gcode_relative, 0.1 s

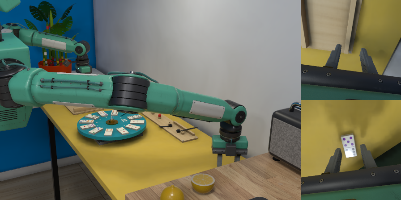R 675 -567 804, 0 0 -100, 85 -53 0, 42. L 513 417 845, 0 0 -100, 2 100 0, 42. Base. Camera -94 -1458 1461, 44 83 -33, 88 -47 0

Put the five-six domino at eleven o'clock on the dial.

T1 G91 G1 X-1.4 Y-0.4 Z-3.9
